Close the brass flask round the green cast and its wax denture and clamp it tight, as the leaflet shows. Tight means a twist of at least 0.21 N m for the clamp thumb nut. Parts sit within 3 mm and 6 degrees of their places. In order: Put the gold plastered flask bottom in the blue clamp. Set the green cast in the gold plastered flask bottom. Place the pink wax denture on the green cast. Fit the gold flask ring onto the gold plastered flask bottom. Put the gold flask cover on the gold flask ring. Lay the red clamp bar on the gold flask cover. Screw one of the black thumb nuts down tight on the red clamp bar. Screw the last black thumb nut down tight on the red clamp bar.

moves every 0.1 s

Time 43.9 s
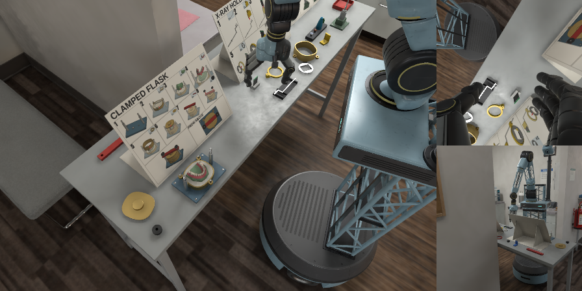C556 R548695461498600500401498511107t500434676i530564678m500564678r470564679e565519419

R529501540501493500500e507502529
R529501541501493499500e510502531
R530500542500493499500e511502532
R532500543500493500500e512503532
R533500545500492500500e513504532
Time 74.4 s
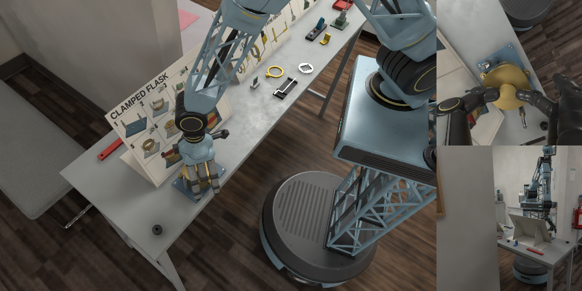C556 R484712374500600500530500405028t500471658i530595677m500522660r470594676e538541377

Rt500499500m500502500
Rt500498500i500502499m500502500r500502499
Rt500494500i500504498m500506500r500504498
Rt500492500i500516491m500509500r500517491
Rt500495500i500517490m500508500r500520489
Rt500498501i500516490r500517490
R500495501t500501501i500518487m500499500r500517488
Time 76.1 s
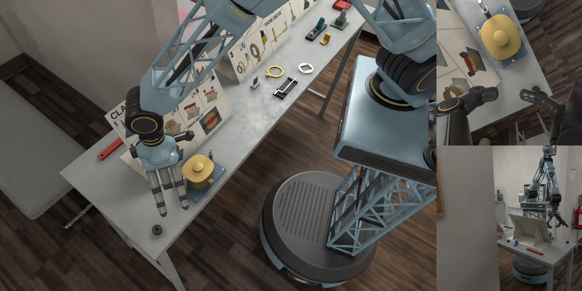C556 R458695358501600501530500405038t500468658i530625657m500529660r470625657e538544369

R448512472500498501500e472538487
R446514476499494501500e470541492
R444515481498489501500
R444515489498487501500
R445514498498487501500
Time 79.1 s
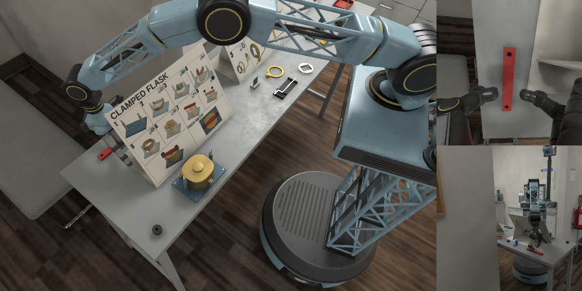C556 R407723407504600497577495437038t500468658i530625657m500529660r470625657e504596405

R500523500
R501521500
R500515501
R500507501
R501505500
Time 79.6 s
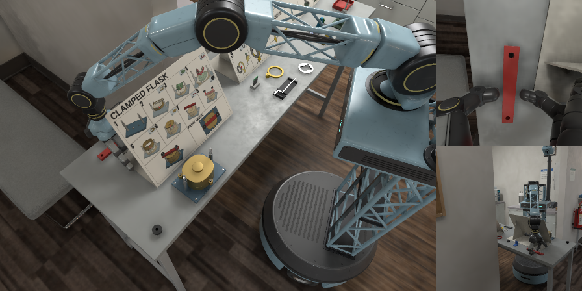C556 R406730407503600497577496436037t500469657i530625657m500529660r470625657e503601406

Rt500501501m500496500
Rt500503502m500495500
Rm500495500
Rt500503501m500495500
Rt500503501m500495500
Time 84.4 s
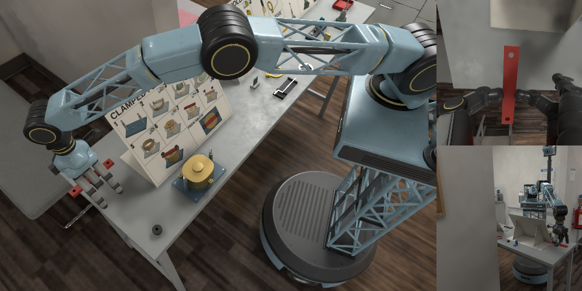C556 R402710360504600498577495436017t500478656i530595677m500519659r470595676e505598380

R529475467e516461477
R534474474500500499500e518456481
R537474479501500499500
R540476486501500498500
R542479492
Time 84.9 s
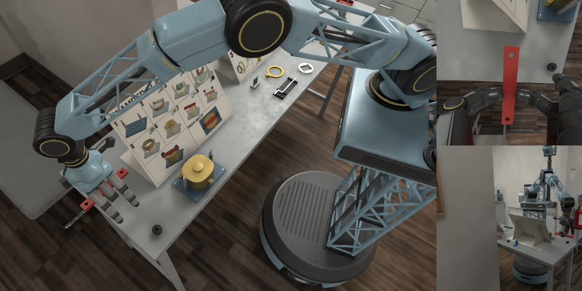C556 R420697346506600499577495437017t500478656i530595677m500519659r470595676e516574372

R543483498
R544487503
R545491510
R546494516
R548498523e523468508
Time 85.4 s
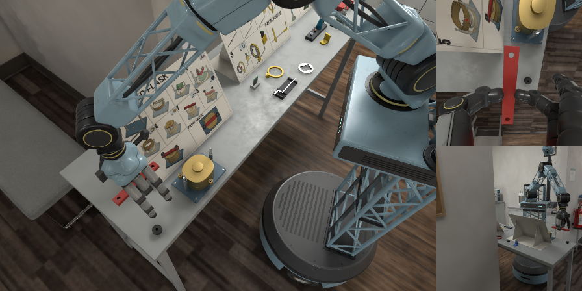C556 R444692349506600499577495437017t500478656i530595677m500519659r470595676e529552374

R550501528
R551504531
R550505533
R547505531
R543506528e515483511
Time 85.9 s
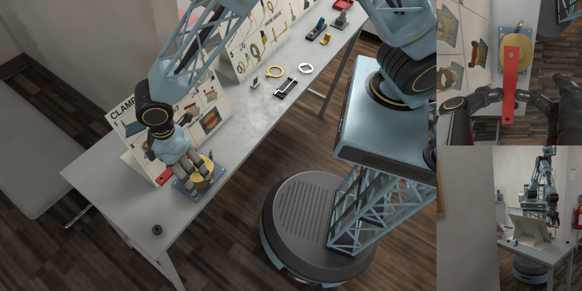C556 R471694365506600499577495437017t500478656i530595677m500519659r470595676e540537382

R535510523
R526513518
R514514510
R506513504
R502508501
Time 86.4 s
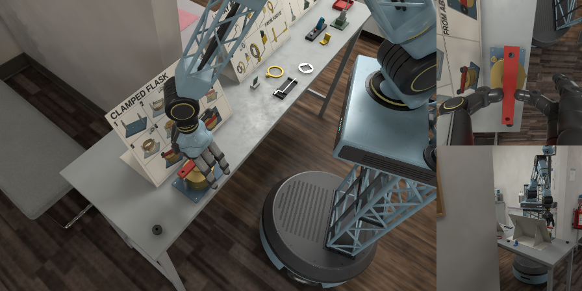C556 R483702373506600499577494437017t500478656i530595677m500519659r470595676e541536385

hold
hold
hold
hold
R500499500
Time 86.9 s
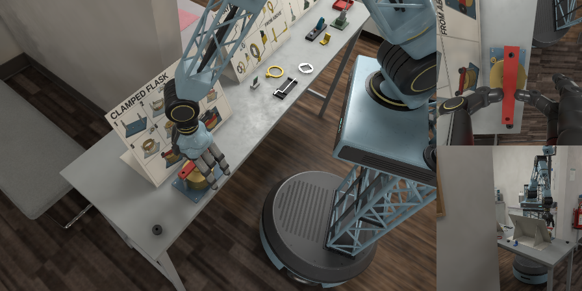C556 R483702373507600499577494437017t500478656i530595677m500519659r470595676e541536385

hold
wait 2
R500499501501500501500
R500500501
R501500500502500502500
R501501500502500503500
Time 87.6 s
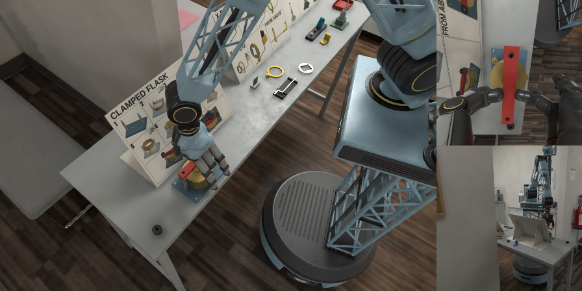C556 R483703373504600501577497437017t500478656i530595677m500519659r470595676e541536383

R501500499502500503500
R500500500
R500501500
R500502500
R501503500
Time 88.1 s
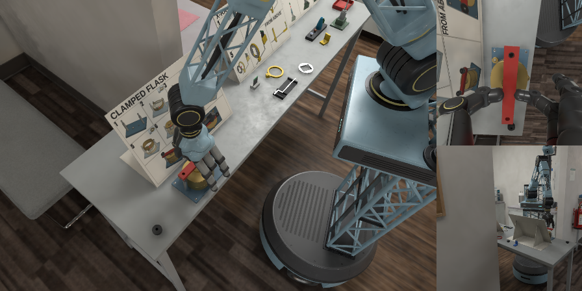C556 R483704373502600503577500437017t500478656i530595677m500519659r470595676e542537381

R501504500
R500505501
R500505501
R500504500
R500504500
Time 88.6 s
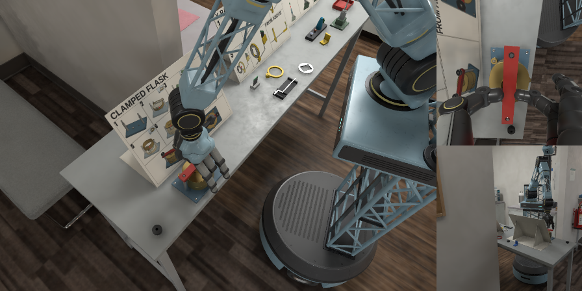C556 R483707373502600503577500437017t500478656i530595677m500519659r470595676e540538381

R500504500
R501504500
R501504500
R501504500
R500504500
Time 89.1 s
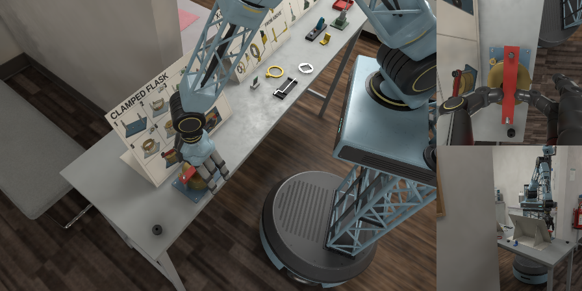C556 R483710373503600503577500437017t500478656i530595677m500519659r470595676e538540380

R500504500t500514492m500478488
R500504500
R500503501
R500503501
R500499500
hold
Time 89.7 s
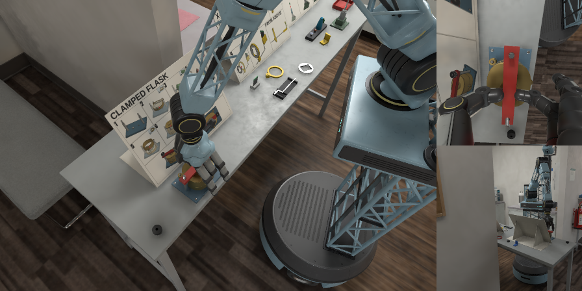C556 R483711373503600502577500437017t500478656i530595677m500519659r470595676e537541381

hold
hold
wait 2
R500500501t500507497m500488495
Rt500500499m500499500
Rt500499500m500500501
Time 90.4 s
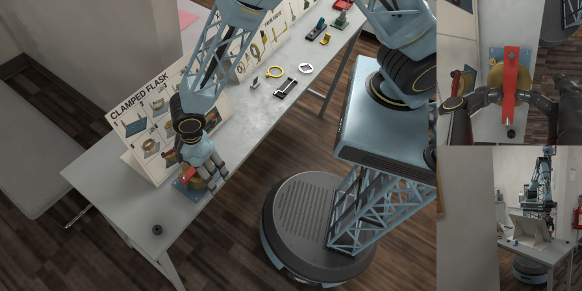C556 R483711373502600503577500437019t500477656i530595677m500520660r470595676e537541381

Rm500501500
Rt500499500
Rm500501500
Rt500495500i500502499m500505500r500502499
Rt500491500i500515491m500509500r500515492
Rt500491501i500517491m500510500r500517491
Rt500496501i500517490m500506500r500520488
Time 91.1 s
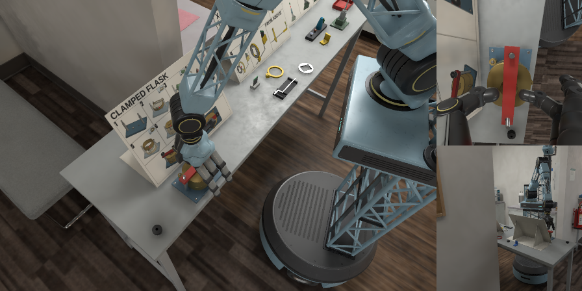C556 R483711373502600503577500437037t500469657i530609669m500529660r470608669e537541380

Ri500515489m500501500r500516489
Rt500501501i500512491r500513490
R500495500i500510492
R500487500i500506495r500504496
R500481500
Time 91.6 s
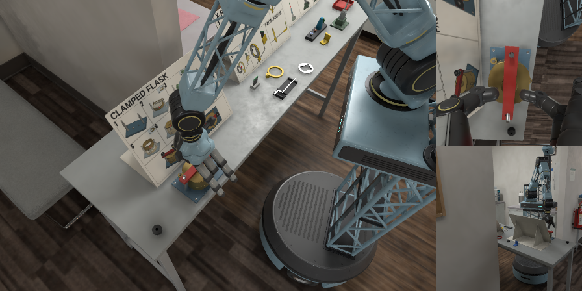C556 R483708373502600503577500437037t500469658i530624658m500529660r470623659e539539381

R501480500r500502498
R500485500r500503497
R500493500r500503497
Rr500504496
hold
hold
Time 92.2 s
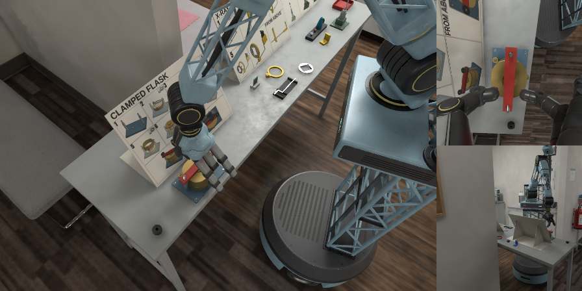C556 R483703373502600503577500437037t500469658i530624657m500529660r470621661e542536382

Rt500498503m500502503
Rt500486513m500515513
Rt500464520m500537520
Rt500448516m500547516
Rt500453507m500541507
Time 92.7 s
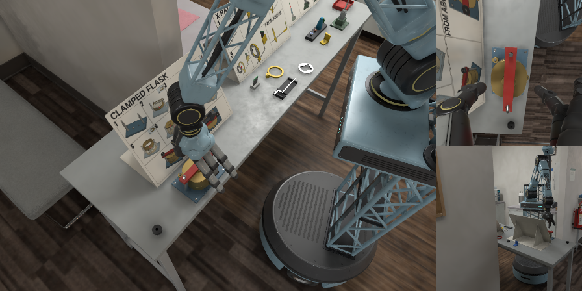C556 R483703373502600503577500437117t500430679i530624657m500571680r470621660e542536382

Rt500470499m500523500
Rt500485497m500514498
hold
hold
R499500498500499500500t500503499m500496499r500504496
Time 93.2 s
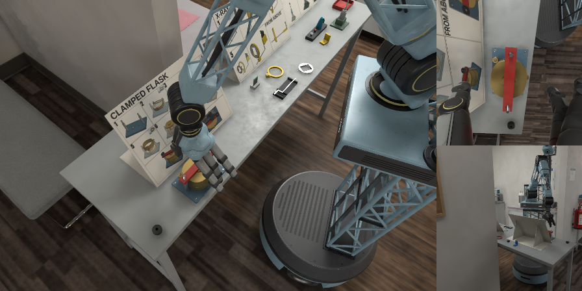C556 R483703373502600503577500437152t500408676i530624657m500591678r470621660e542536382

R497500496t500507500m500492500
R496500494500498500500t500509499m500490499
R495501493500497500500t500510499m500490499r500504496
R494501491500497500500t500510500m500490500
R493501489500496500500t500508500m500489500
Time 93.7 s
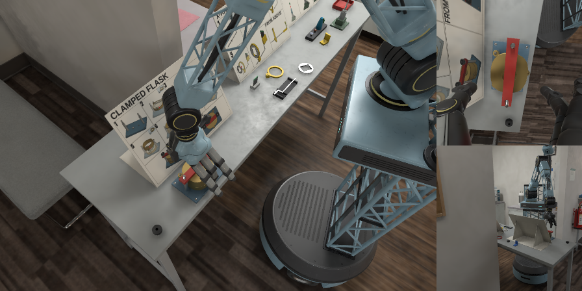C556 R480703369502600503580500440130t500422676i530624657m500575678r470620661e541537381

R492501488499496500500t500507500m500489500
R491501487499495500500t500506500m500488500
R490501486499495500500t500507499m500489500e496506493
R489502483499495500500t500507499m500489500e495507491
R488502482500494500500t500508499m500489500e494507493
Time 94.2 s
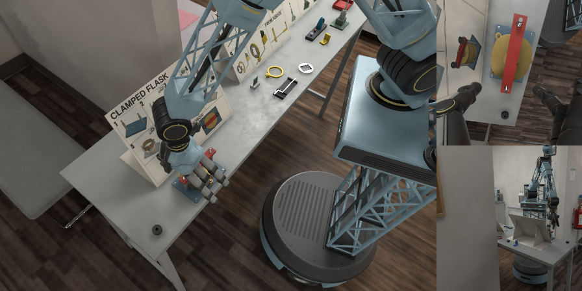C556 R475704361503600502586499448103t500431676i530624657m500558678r470620661e539540378

R488502483500493500500t500508500m500488500e494507495
R489501483499494500500t500509500m500488500e494507495
R489501481499494500500t500509500m500488500
R488502481499494500500t500510500m500488500
R488502482499494500500t500510500m500488500
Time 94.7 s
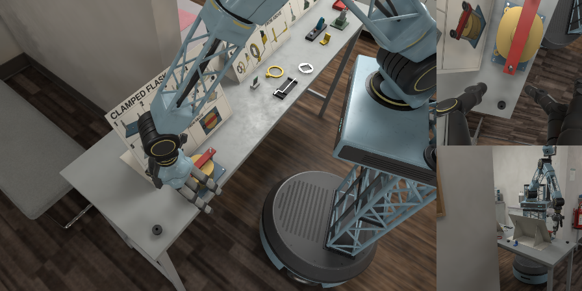C556 R468705351503600501591498459074t500443676i530624657m500540678r470620661e535545375

R488501483499494500500t500509500m500495500
R489502483499494500500t500510500m500495500
R488502482499494500500t500511500m500496500
R487502482499494500500t500512500
R488501483499494500500t500512500m500498500
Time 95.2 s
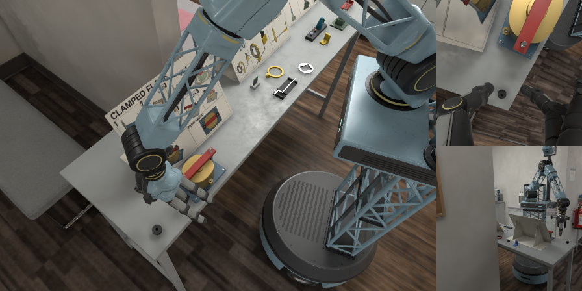C556 R462706341504600500595497470052t500457676i530624657m500533678r470620661e531550373

R488501483499494500500t500502500m500495499
R489502483499494500500t500509498i500495504m500484496r500502498
R489503484499494500500t500502500i500501500m500501500r500505496e496510491
R491503486500495500500i500501499m500501501e496510491
R493504487500496500500t500502501m500509502r500505496e495510494
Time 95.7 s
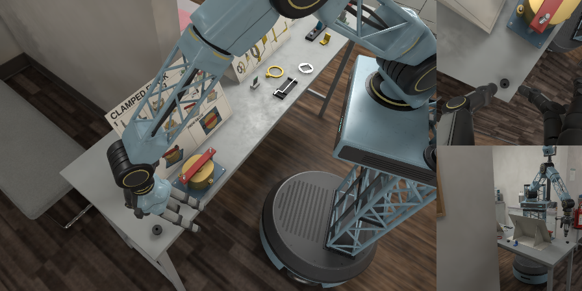C556 R456707333504600500598496480042t500463676i530624657m500529678r470622660e527556369

R492504489499496501500r500504496
R494505491499496500500t500502500r500502498
R496506493500497500500
R496507495500498500500
R497507496499498500500
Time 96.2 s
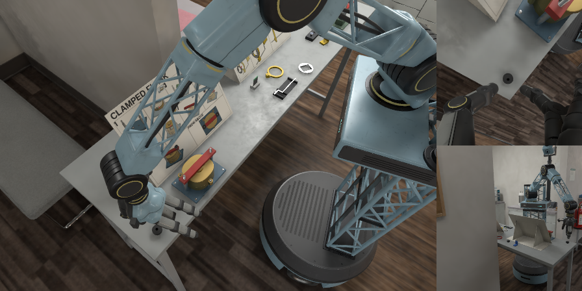C556 R453710328505600500599495486044t500465676i530624657m500532678r470624657e525561367

R499508499499498500500
R500507500500498501500
R500505500
R500502500500500500500
hold
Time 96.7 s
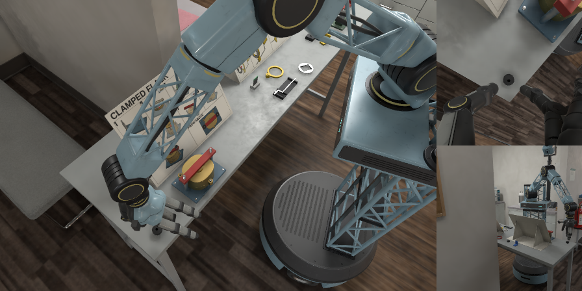C556 R453713328504600499599496488044t500465676i530624657m500532678r470624657e523563367

hold
hold
hold
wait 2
R502507499
R502514499
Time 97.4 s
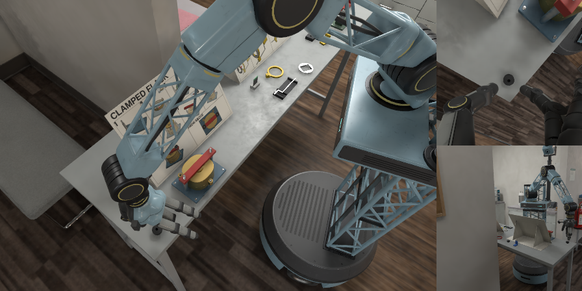C556 R453714328504600499599496488044t500465676i530624657m500532678r470624657e523564367

R501521499
R500523500
R501520500
R501514501
R500507500
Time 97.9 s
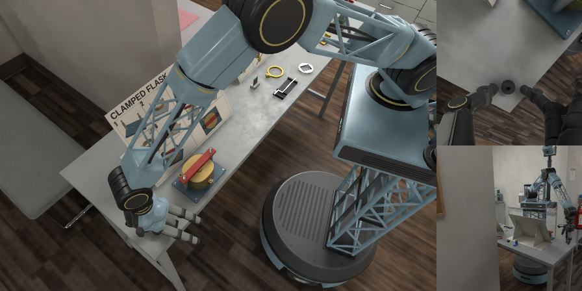C556 R454724328505600499599495488044t500465676i530624657m500532678r470624657e519570366

hold
hold
Rt500501500m500499500
Rt500505500m500495500
Rt500508500m500492500
Rt500511500m500489500
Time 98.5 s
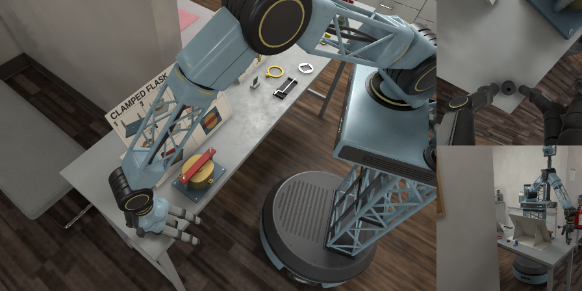C556 R453725328504600499599496488036t500469676i530624657m500529678r470624657e519571366

Rt500502500m500497500
Rt500505499i500496504m500493498r500496503
Rt500508498i500493506m500488496r500493506
Rt500510497m500486495r500493506
Ri500492506m500487496r500492506
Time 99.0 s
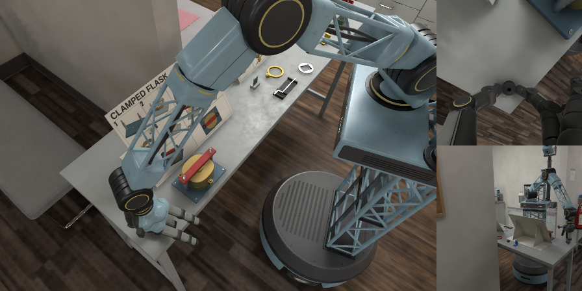C556 R453725328504600499599496488024t500475675i530619662m500522677r470619662e519571366

Rt500509497i500492506r500492506
Ri500492506m500487496r500492506
R500498501i500492505r500492505
R500495501i500492505r500492505
R500490500i500492505r500492505
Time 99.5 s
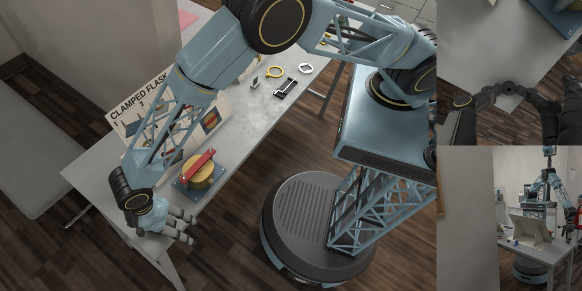C556 R453724328504600499599496488023t500475675i530607670m500522677r470607670e519570366

R500485500i500492505r500492505e506490498
R500480500
R500478500
R500481501
R500485501
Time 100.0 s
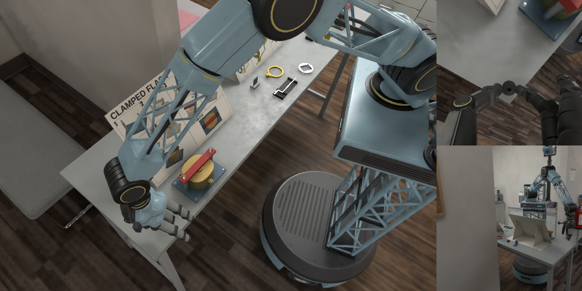C556 R453714328504600499599496488023t500475675i530600675m500522677r470599675e523564367

R501492500
hold
R500500500
hold
R501499501
R505495507
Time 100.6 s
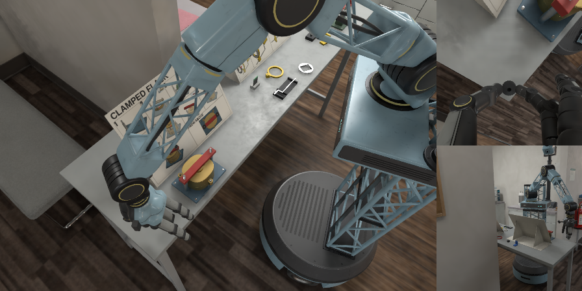C556 R454713328504600499599496488023t500475675i530600675m500522677r470599675e524562367

R509490515500499500500
R514484525500497500500
R519480532500497500500
R523476538500497500500e519468524
R525474540500496499500e521467525
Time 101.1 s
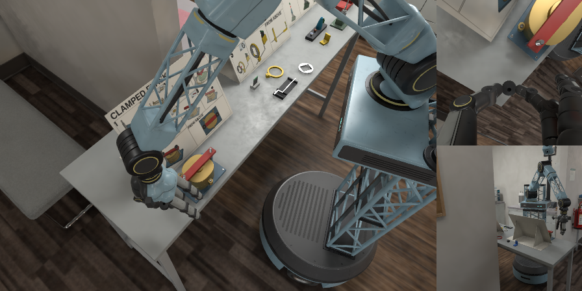C556 R462704342503600500600497492023t500475675i530600675m500522677r470599675e530550376

R524474540500496499500e521469526
R522477537500496499500e520473524
R519486531500497499500
R514494524500498499500
R508504515
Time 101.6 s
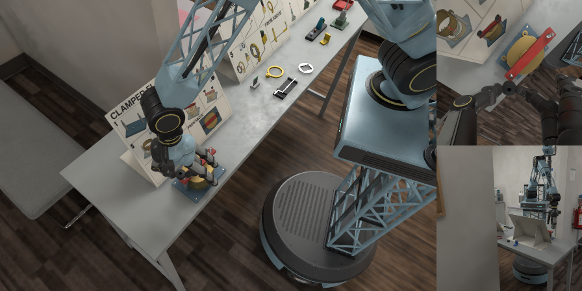C556 R473694360504600499600496499023t500475675i530600675m500522677r470599675e540537388

R504510507501499499500
R501509502e494505503
hold
hold
hold
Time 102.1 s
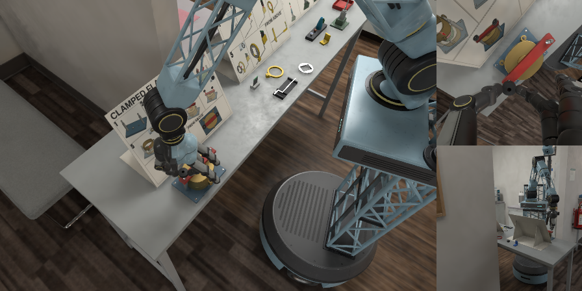C556 R474697362504600500600496499023t500475675i530600675m500522677r470599675e538538390

hold
hold
hold
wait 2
R501502500
R501503500
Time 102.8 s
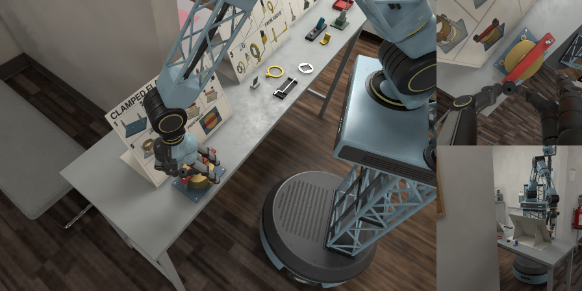C556 R474698362504600500600496499023t500475675i530600675m500522677r470599675e538538390

R501505500
R500505500
R500505500
R500505500
R501505500
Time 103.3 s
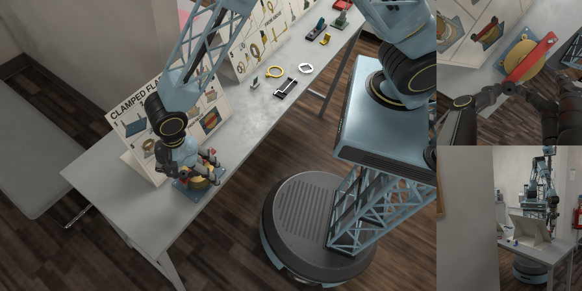C556 R474700362505600500600495499023t500475675i530600675m500522677r470599675e536540389

R500505500
R500505500
R500504500
R500499500
hold
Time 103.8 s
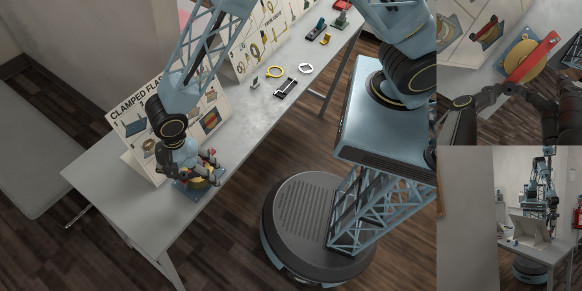C556 R474702362505600500600495499023t500475675i530600675m500522677r470599675e536541389

hold
hold
hold
hold
R501500501501510500500
R501500501502521500500
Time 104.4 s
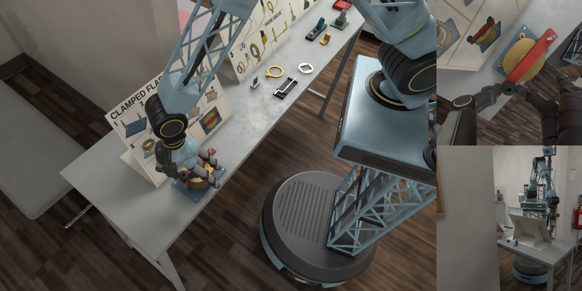C556 R474702362505600500599495489023t500475675i530600675m500522677r470599675e536541388

R501500501503534499500
R500500501504545499500
R500500501505550500500e506501469
R501500500505552501500
R501500500504553502500
